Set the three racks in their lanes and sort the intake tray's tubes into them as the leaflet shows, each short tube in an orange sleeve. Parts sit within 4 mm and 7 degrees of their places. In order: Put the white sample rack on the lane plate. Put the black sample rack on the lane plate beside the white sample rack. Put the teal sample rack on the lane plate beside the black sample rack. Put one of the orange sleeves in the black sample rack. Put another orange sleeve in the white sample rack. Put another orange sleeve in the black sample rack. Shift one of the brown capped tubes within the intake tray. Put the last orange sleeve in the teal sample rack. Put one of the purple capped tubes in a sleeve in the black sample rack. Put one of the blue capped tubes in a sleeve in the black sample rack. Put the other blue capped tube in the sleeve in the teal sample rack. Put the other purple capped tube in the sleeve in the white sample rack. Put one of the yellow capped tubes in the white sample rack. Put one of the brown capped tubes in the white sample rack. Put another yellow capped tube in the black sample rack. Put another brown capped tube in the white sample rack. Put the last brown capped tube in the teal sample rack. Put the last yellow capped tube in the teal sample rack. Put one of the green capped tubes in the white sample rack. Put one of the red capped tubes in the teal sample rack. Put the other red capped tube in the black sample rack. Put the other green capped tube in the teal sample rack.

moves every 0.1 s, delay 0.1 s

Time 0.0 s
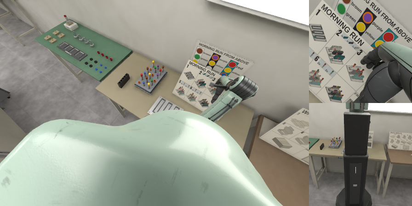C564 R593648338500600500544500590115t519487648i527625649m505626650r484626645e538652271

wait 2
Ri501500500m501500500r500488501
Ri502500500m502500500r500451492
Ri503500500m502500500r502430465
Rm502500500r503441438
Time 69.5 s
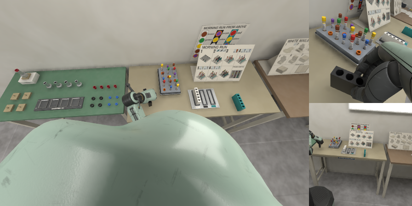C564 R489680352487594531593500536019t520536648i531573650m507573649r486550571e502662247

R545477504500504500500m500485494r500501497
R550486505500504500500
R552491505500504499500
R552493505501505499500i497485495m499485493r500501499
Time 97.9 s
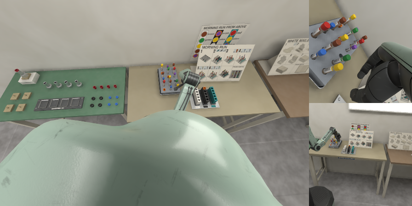C564 R554676375538592512473499596015t520532649i521580650m507552589r487548579e515658269

R468502499502484493500
R468502499503484494500
R468502498503484494500
R469502498503484494500
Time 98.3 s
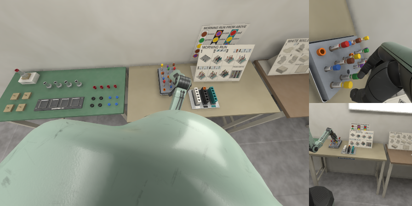C564 R542676376542587524453499588015t520532649i521580650m507552589r487548579e511660264

R468502499504483494500
R469502498505483494500
R470502498505484495500
R472502498504485496500
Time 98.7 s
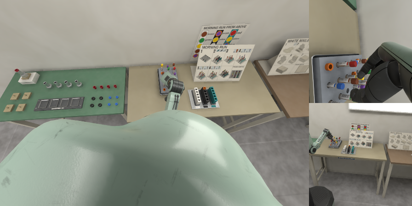C564 R526677376543580542430500571015t520532649i521580650m507552589r487548579e507661256

R478501499504489497500
R486501500503492498500
R493501500
R498501499500499500500
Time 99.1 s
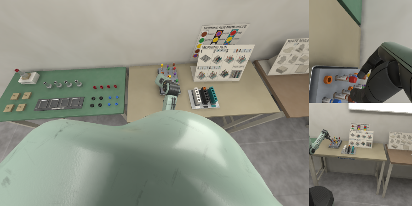C564 R519677376540577550422500562015t520532649i521580650m507552589r487548579e506662253

hold
hold
R500510500
R500522500
R501531500
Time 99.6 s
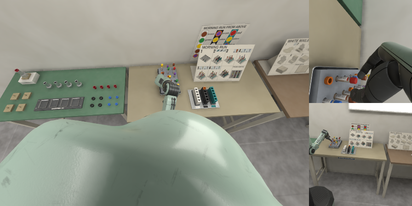C564 R519680376540577550422500562015t520532649i521580650m507552589r487548579e505662251

R501535499
R500531499
R500523499
R500516500
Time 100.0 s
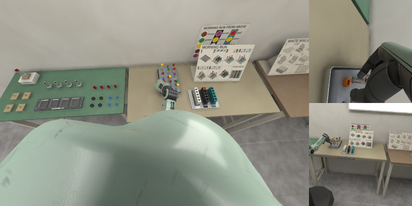C564 R519693375540577550422500562015t520532649i521580650m507552589r487548579e505662248

R500512500
R500506500
hold
hold
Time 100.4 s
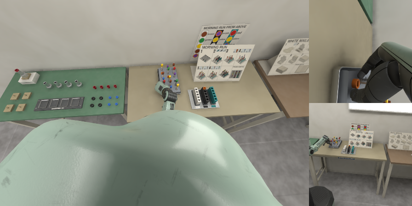C564 R519698376540577551422500562015t520532649i521580650m507552589r487548579e505662248

Rt500502500i500498500
Rt500505500i500495500
hold
Rt500505500i501493500
Rt500504500i501493500
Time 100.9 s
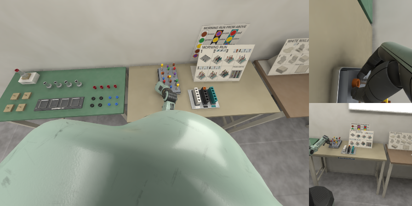C564 R519698375540577551422500562009t520536649i520577651m507552589r487548579e505662248

Rt500499500i501493500
Rt500502499i501495498
Rt500507498i501492497m500500499r500500499
Rt501512497i502490497m501500496r500500496
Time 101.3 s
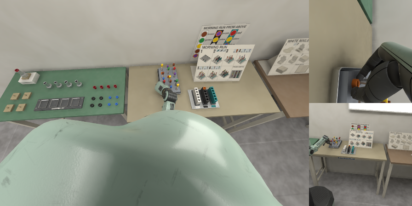C564 R519698376540577551421500562008t520536649i521574651m507552589r487548579e505662248

Rt501512497i502490497
Rm500500496r500500496
Ri502489497m500500496r500500497
Rm500500496r500500497
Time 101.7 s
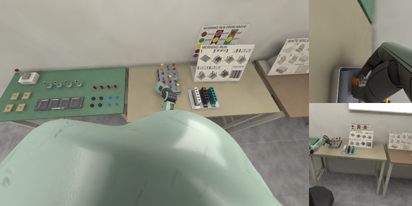C564 R519698376540577551422500562006t520538648i521574650m508552585r487548575e505662248

Rm500500496r500501497
hold
R500500499t501509498i501490497m500500496r500501497
R500492499t501508498i501491497r500501497
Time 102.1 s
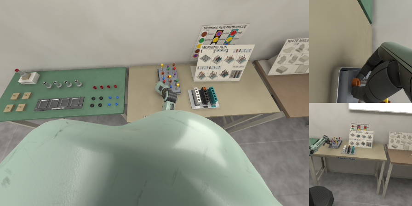C564 R519698375540577551422500562006t520538648i521574651m508552580r487549571e505662247

R500481500t501506499i501493498m500501497
R500473500t500503499i501496499m500501499r500501499
R501469500m500500502r500500502
R503464499t500504499m500500504r500500503
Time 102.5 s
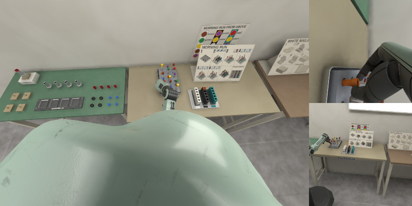C564 R519687375540577551421500562007t520537649i521574650m508553578r486550569e505662249

R508463498i500496499
R520474493
R533488488t500505499i500495499m500500501r500500501
R542498484t501506499
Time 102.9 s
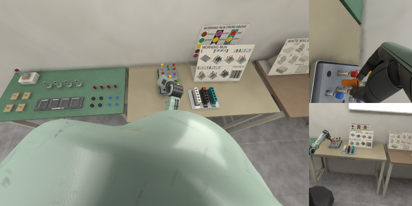C564 R525676373540577551421500562007t520538649i521574650m508553581r486550572e506662252

R547503481i501494498m500500499r500500499
R548505481i501493498
R548504481m500500498
R549504481t500506498r500500499
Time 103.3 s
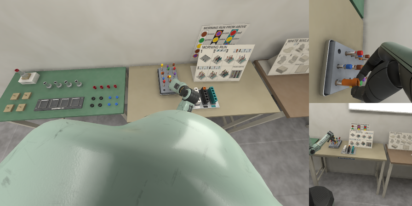C564 R545677365539577551421499562007t520538649i521573650m508553580r486550571e508662251

R549505481
R549505481
R549505481
R547505482
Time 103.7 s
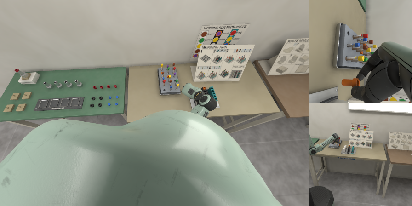C564 R567679356539577551421499562006t520538648i521573650m508553579r486550570e513661253

R543504483
R533503487
R522502491t500505499i501495499
R511500496t500504499
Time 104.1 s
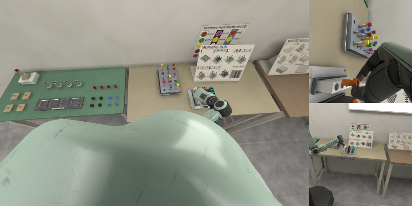C564 R583681349539577551421499562006t520538648i521573650m508553579r486550570e521660256

R503500499i501496499m500500502r500500501
Rr500500502
Rm500500502
R500501500
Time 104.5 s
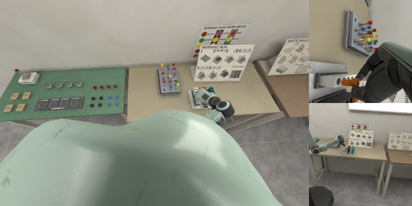C564 R585681348540577550421500562007t520538648i521574650m508553581r486550572e523660257

R500505500
R499510500
R499514500
R500517499
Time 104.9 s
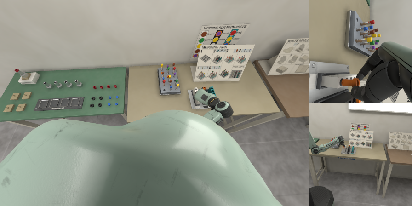C564 R585684348540577550421500562007t520538648i521574650m508553581r486550572e522660256

R501517499
R501514499
R500508499
hold
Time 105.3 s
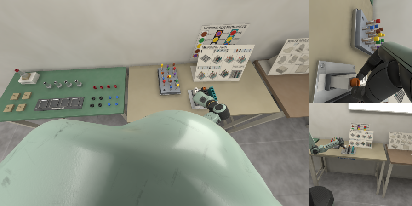C564 R586690348540577550421500562007t520538648i521574651m508553581r486550572e521660255

hold
R500500500
Rt500503499i500496499m500500501
Rt500501500i500499500m500500501
Rt500499500i500501500m500500499
Rm500500499
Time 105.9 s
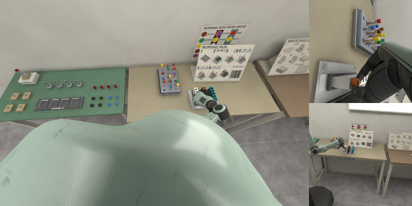C564 R585691348540577550422500562008t520537648i521575651m508553582r486550572e520660255

Rt500499500i500501500
Rt500499500i500501500
Rt500497500i500503500
Rt500496500i499504500
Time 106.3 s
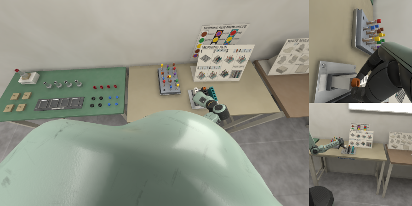C564 R585691348540577550422500562009t520536648i521576651m508553581r486550572e520660255

Rt500497500i499504500m500500503r500499503
Rt500499500m500501504r500499505
Rm499501504r500499506
Rm499500503r500499504
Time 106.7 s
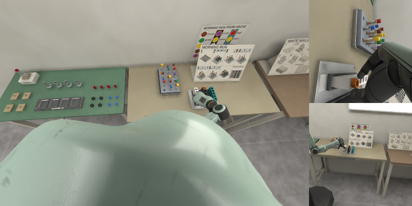C564 R585691348540577550422500562015t520533648i520580651m508553584r487549576e520660255

R500498500i500499499m500500503
R500489500r500500501
R499478501m500500502r500500501
R494469507500498500500
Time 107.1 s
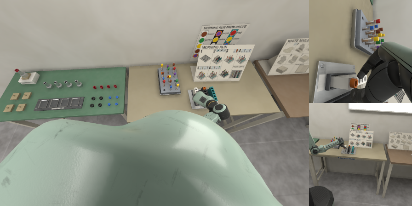C564 R585689348540577550422500562015t520533648i521580650m508553587r487548579e521660255

R487467514499497501500m500499502
R477476524498495501500
R469488532498493501500
R466496536498492502500
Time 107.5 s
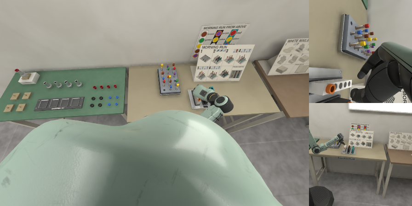C564 R578676356536578551418501557014t520533649i521580650m508552589r487548580e524659262

R465500537498492502500
R465501536498492502500
R465501536499492501500
R465501536499492501500
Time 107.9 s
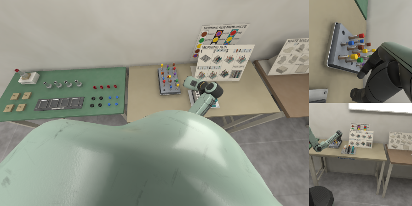C564 R562675372528581552412501547014t520533649i521580650m508552589r487548580e524656271

R465501537498492502500
R465501537498492502500
R465501536498492502500
R465501536498492501500
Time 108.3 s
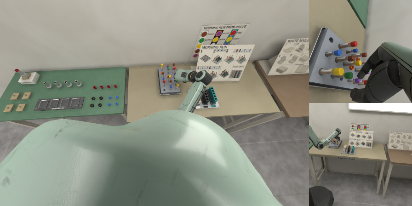C564 R548676387522583552407501538014t520533649i521580650m508552589r487548580e525653279

R465501536498492501500
R464501537498492501500
R465501537499492501500
R466501535499492501500
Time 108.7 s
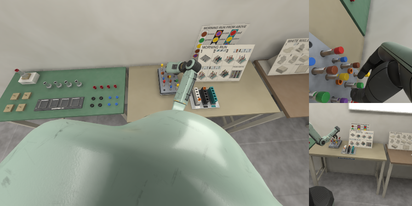C564 R530677405514585551403501525014t520533649i521580650m508552589r487548580e523645297

R469501533498493501500
R476501525499494501500
R484500517500496501500
R493500508
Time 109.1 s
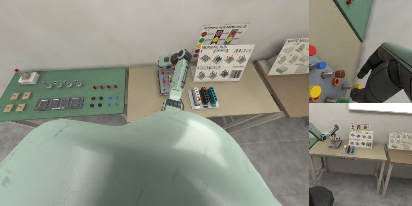C564 R517677418508587549401500515014t520533648i521580650m508552589r487548580e521637308

hold
R501500499500500500500
hold
R500502500
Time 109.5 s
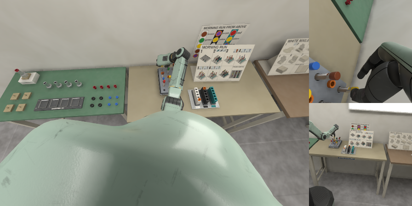C564 R516677419507587549401500514014t520533648i521580650m508552589r487548580e521637309

R500511500
R500521500
R501531500
R501536499
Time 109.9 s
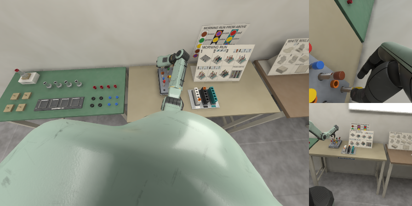C564 R516684419507587549401500514014t520533648i521580650m508552589r487548580e521637308

R500531499
R500522500
R500516500
R500512499
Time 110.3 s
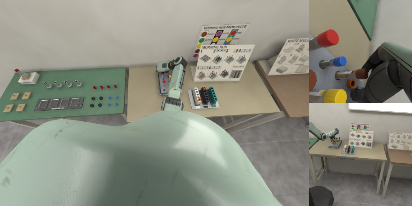C564 R516696419507587549401500514014t520533648i521580650m508552589r487548580e521637308

hold
R500502499
hold
R500502500t500503500i500498500
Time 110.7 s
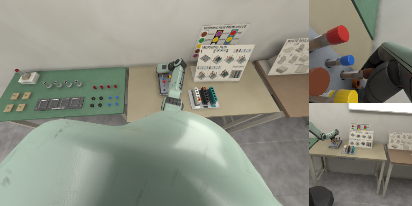C564 R516698419507586550401500514014t519533648i520580650m508552589r487548580e521637308

Rt500504500i500497500
Rt500504500
Rt500504500i500496500
Rt500504500i500496500
Rt500504500i501495500
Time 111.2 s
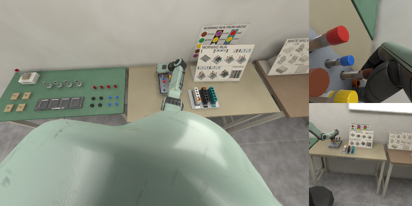C564 R516698419507586550401500514009t519537649i520578650m508552589r487548580e521637309

Rt500499500i501494500
Ri501493500
Ri501493500
Ri501491499
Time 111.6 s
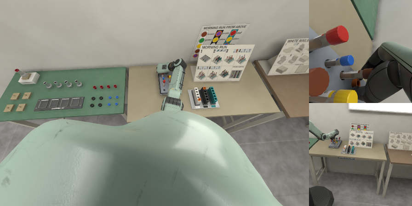C564 R516698419507586550401500514008t519537649i521575651m508552589r487548580e521637309

Rt500502500i501494499
Rt501507498i502492497m500500499r500500499
Rt501511497i502489496m500499496r500500496
Rt501512497i502488496
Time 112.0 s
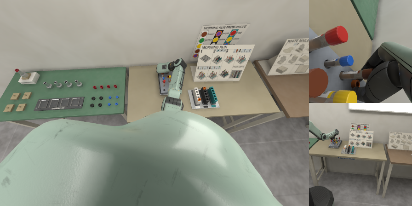C564 R516698419507586550401500514006t519537649i521572651m508552589r487548579e521637309

Rm500500496r500500496
Rm500500496r500500497
Rm500500496r500500497
Rm500500496r500501497
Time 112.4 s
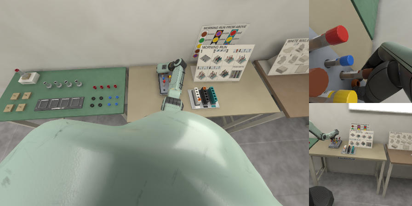C564 R516698419507586550401500514005t519538648i521572651m508552584r487548574e521637309

hold
R501497499t502509498i502489497m500500496r500501497
R501488500t501508498i501490497r500501497
R500477501t501506499i501493498m500501497r500501497
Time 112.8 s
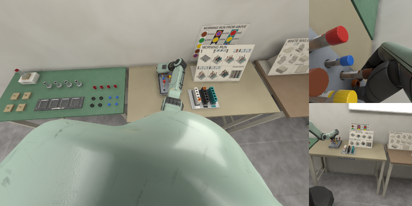C564 R516697419507587549401500514005t519538649i521572651m508552579r487550570e521637308

R500470500t501504499i501495499m500501499r500501499
R502466499m500501502r500500502
R504462498m500500503
R512468492t501506498m500500503r500499503
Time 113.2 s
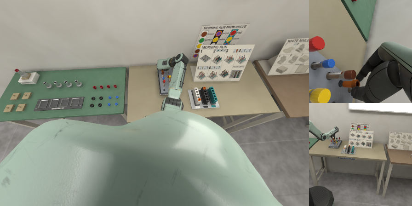C564 R517683419507586550401500515007t520537649i521572651m508553578r487550570e522638308

R523481483500501500500
R533493476500502500500t501507498i501494498
R539500471499502500500i501493498m500500499r500501499
R541503469499502501500
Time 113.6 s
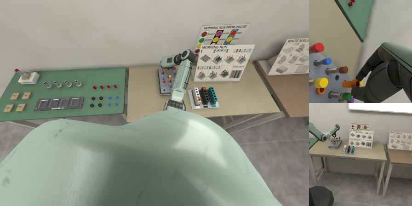C564 R528675410509586550401500516006t520537648i522572651m508553581r487550572e526641301

R542504469500503500500r500501498
R542504470500503500500
R541504469499503500500
R542504469
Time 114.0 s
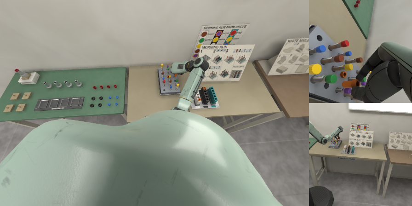C564 R544676398510586550402500520006t520537648i522572651m509553580r486551570e531645294

R542504469499502500500
R542503469500503500500
R542503469500503500500
R542504469499503500500
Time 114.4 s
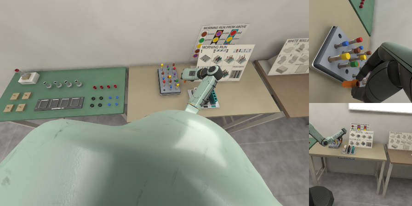C564 R565678383512586549403499524006t520537648i522572651m509553580r486551570e538647285

R542504470
R542503470499502499500
R542503469499503499500
R541503469499503500500t501505499i500494498
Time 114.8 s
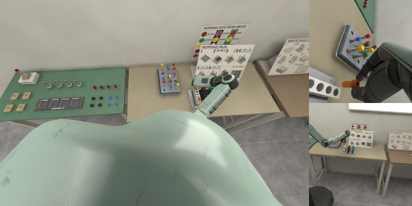C564 R581679371513586549404500527006t520537648i522572651m509553580r486551570e544646281

R539502471500503500500
R533502476t501506499
R524502482499501499500
R514501490499501499500t501506499i500496499r500499501
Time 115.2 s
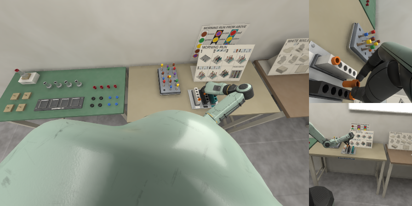C564 R599680357515586548405499530007t520537649i521571650m509553580r486551570e552644276

Rt501505499m500500501
R500500500r500499502
Rm500500502
R500500500r500500502
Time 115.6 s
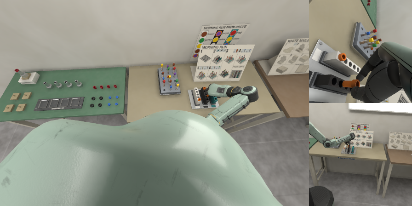C564 R602681355516587548405500531007t520537649i521572651m509553581r487550572e553643276

R500501501
R499504502
R499508502
R499511501
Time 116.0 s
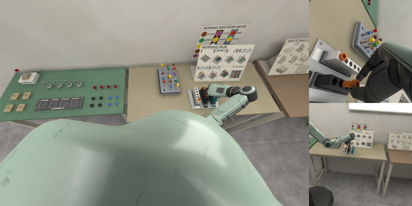C564 R602682356516587548405500531007t520537649i521572651m509553582r486550573e553643276

R500512500
R500514499
R500514499
R499512499
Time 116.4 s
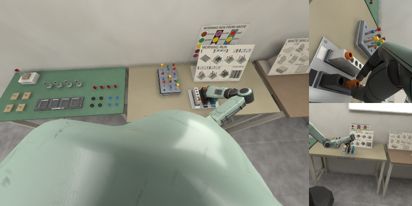C564 R602688356516587548405500531007t520537649i521572651m509553582r486550573e552644276

R499508499
hold
hold
hold
Rt500503499i500498499
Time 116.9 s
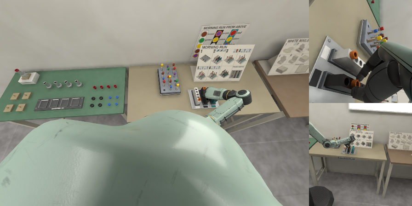C564 R601691356516587548405500531007t520537649i521572651m509553582r486550573e552644275

Rt501500500i500499500
Rt500499500i500501500
Rt500499500
Rt500499500i500501500
Rt500499500i500502500
